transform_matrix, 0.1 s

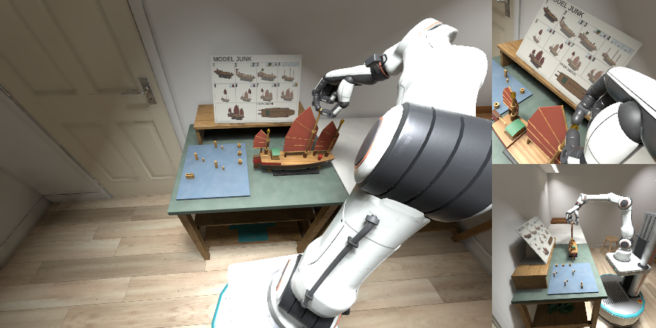R 554 -203 301, -1 28 -96, 97 24 5, 0, tips 25 51 154, 26 81 157, 9 63 94, -14 59 85, -30 56 76. Base. Head -8 47. Camera 20 144 648, 67 -9 -73, -14 -99 0
matrix: -0.246 0.969 -0.015 0.554 0.931 0.240 0.276 -0.203 0.271 0.054 -0.961 0.301; gripper: 0.000; thumb: 0.025 0.051 0.154; index: 0.026 0.081 0.157; middle: 0.009 0.063 0.094; ring: -0.014 0.059 0.085; little: -0.030 0.056 0.076
base: 0.000 0.000 0.000
head: -0.140 0.822

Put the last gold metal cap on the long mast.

thumb: 0.024 0.050 0.154; index: 0.026 0.082 0.157; ring: -0.014 0.060 0.085; little: -0.029 0.055 0.076
